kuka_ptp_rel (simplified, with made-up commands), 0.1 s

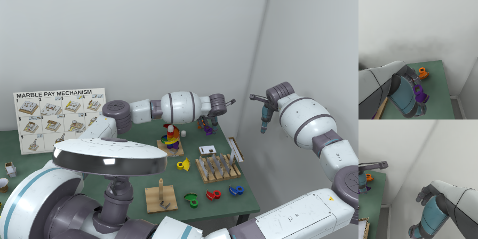R joints 151 51 -108 90 -98 63 -138, 889 -307 229, -1 0 -100, 100 0 -1, 73, tips 22 11 153, 34 105 154, 9 105 155. L joints 124 12 -87 70 54 -97 119, 942 -40 72, 12 -20 -97, -52 -85 11, 55, tips 21 -20 153, 34 -95 154, 9 -96 155. Torso joints 275. Base. Camera -194 -293 979, 75 28 -60, 38 -92 5

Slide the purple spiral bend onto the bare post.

R: PTP_REL {A1 0.04, A2 -0.02, A3 0.00, A4 0.06, A5 -0.03, A6 0.04, A7 0.07}
R: GRIP(73.3)
L: PTP_REL {A1 0.37, A2 1.61, A3 0.31, A4 2.81, A5 0.19, A6 1.05, A7 -2.66}
L: GRIP(40.0)
